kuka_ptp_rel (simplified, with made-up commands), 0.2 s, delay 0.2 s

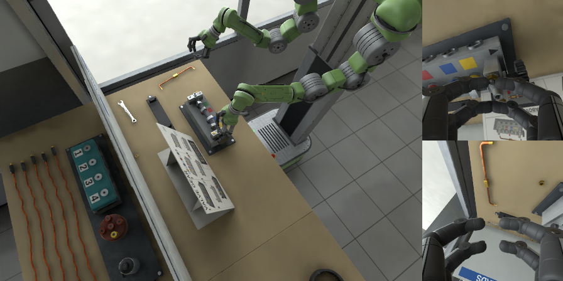R joints 26 -24 51 98 38 -100 -97, 523 -379 200, 65 -18 -74, -12 94 -33, 18, tips 19 -17 130, 18 17 131, -18 17 131, -18 -17 131. L joints -17 -4 68 40 32 -101 -60, 603 36 122, 32 -11 -94, 32 95 0, 8, tips 19 11 130, 18 -13 131, -18 -5 129, -18 5 129. Torso joints 744. Base. Camera 961 501 1119, -25 -38 -89, -86 50 3

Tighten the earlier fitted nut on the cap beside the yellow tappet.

L: GRIP(13.1)
L: SET_thumb({thumb_x 0.0, thumb_y 2.4, thumb_z 0.2})
L: SET_index({index_x 0.0, index_y -2.2, index_z 0.1})
L: SET_middle({middle_x 0.0, middle_y -2.2, middle_z -0.1})
L: SET_ring({ring_x 0.0, ring_y 2.1, ring_z 0.0})
